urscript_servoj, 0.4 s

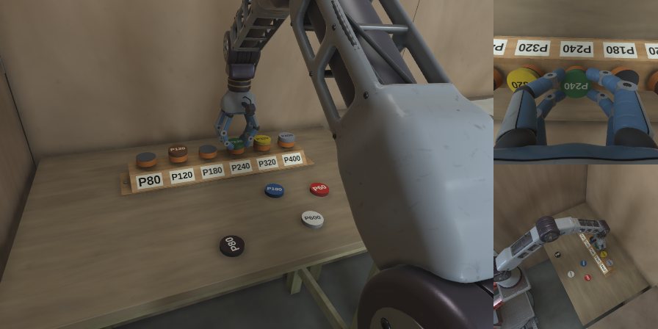R joints 7 51 70 0 58 -100, 959 -86 79, 0 0 -100, -5 100 0, 29, tips 19 -22 146, 18 23 146, -18 25 146, -18 -24 146. Torso joints 439. Camera 223 207 465, 79 -35 -50, -38 -92 6
servoj([0.1246, 0.8944, 1.2280, 0.0033, 1.0208, -1.7433])
rq_move(197)
set_thumb([0.019, -0.022, 0.146])
set_index([0.018, 0.023, 0.146])
set_middle([-0.018, 0.025, 0.146])
set_ring([-0.018, -0.024, 0.146])
set_torso([0.439])

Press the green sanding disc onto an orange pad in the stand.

servoj([0.1247, 0.8839, 1.2219, 0.0036, 1.0401, -1.7429])
rq_move(227)
set_thumb([0.018, -0.008, 0.141])
set_index([0.019, 0.002, 0.138])
set_middle([-0.017, 0.002, 0.137])
set_ring([-0.017, -0.001, 0.137])
